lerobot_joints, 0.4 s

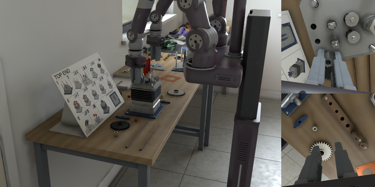R joints -6 -2 48 102 0 31 126, 363 -157 220, 0 0 -100, 87 -50 0, 27. L joints -16 20 32 107 0 22 83, 379 99 172, -1 0 -100, -92 38 1, 16. Torso joints 842. Base. Camera -159 1514 694, 32 -88 -36, -94 -34 0
{"right_j1.pos": -6.1, "right_j2.pos": -1.7, "right_j3.pos": 48.3, "right_j4.pos": 102.3, "right_j5.pos": 0.0, "right_j6.pos": 31.4, "right_j7.pos": 125.9, "right_grip.pos": 29, "left_j1.pos": -15.9, "left_j2.pos": 20.3, "left_j3.pos": 31.5, "left_j4.pos": 106.8, "left_j5.pos": -0.2, "left_j6.pos": 21.8, "left_j7.pos": 83.4, "left_grip.pos": 17, "t1.pos": 841.6, "forward.pos": 0.0, "left.pos": 0.0, "turn_left.pos": 0.0}

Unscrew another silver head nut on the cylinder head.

{"right_j1.pos": -6.0, "right_j2.pos": -1.7, "right_j3.pos": 48.2, "right_j4.pos": 102.2, "right_j5.pos": 0.0, "right_j6.pos": 31.4, "right_j7.pos": 125.9, "right_grip.pos": 29, "left_j1.pos": -15.8, "left_j2.pos": 20.5, "left_j3.pos": 31.6, "left_j4.pos": 106.3, "left_j5.pos": 0.2, "left_j6.pos": 22.3, "left_j7.pos": 136.0, "left_grip.pos": 13, "t1.pos": 841.5, "forward.pos": -0.1, "left.pos": 0.0, "turn_left.pos": 0.0}
